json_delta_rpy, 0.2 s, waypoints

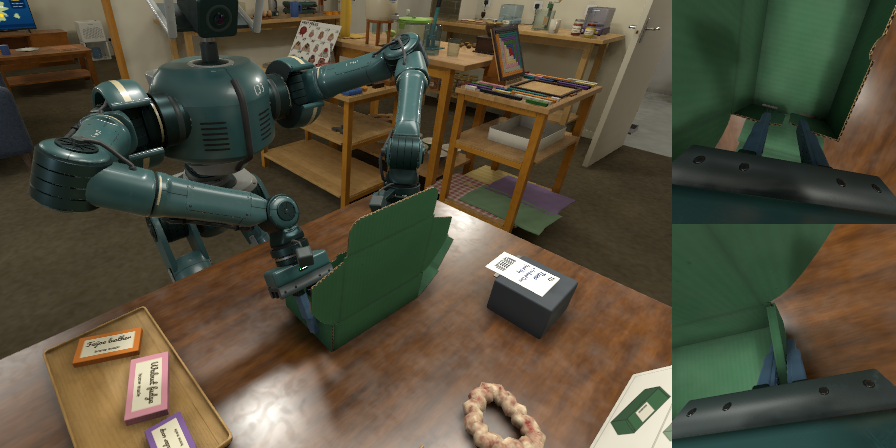R 531 -116 781, 56 -3 -83, -6 -100 0, 9. L 522 102 825, 11 -11 -99, -99 6 -12, 37. Base. Camera 911 -437 1314, -61 58 -54, 68 73 2

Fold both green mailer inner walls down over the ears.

{"right": {"position": {"x": 0.7, "y": -0.8, "z": -22.0}, "rotation": {"roll": -0.2, "pitch": 0.1, "yaw": 0.1}, "grip": 0.04}, "left": {"position": {"x": -1.1, "y": 1.4, "z": -8.0}, "rotation": {"roll": 0.0, "pitch": 0.8, "yaw": -0.5}, "grip": 0.37}, "base": {"forward": 0.0, "left": 0.2, "turn_left": 0.0}}
